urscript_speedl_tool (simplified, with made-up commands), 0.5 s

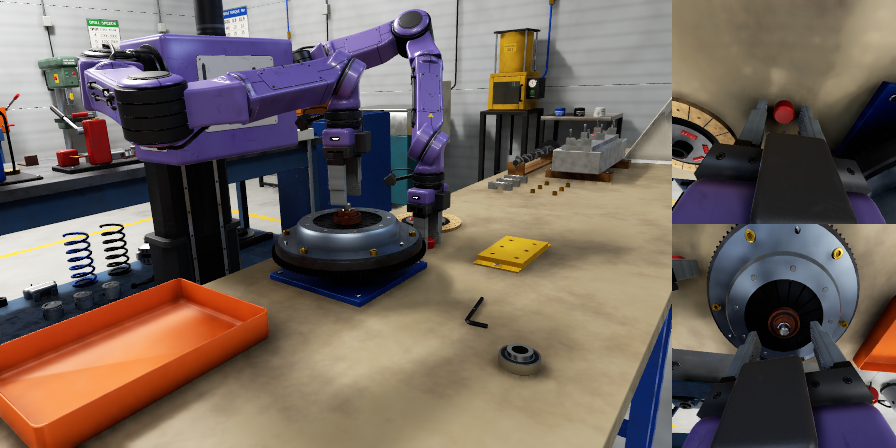R 10 201 899, 0 100 0, -36 0 -93, 72. L 188 347 1037, 0 100 0, -65 0 -76, 46. Base. Camera 361, -1 28 96, 100 5 0

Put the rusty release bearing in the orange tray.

right: speedl(in_tool([-0.001, -0.001, 0.057, 0.00, 0.00, 0.00]), a=5)
right: rq_move(60)
left: speedl(in_tool([-0.009, -0.027, -0.125, 0.00, 0.00, 0.00]), a=5)
left: rq_move(130)
set_base([0.000, 0.000, 0.000])
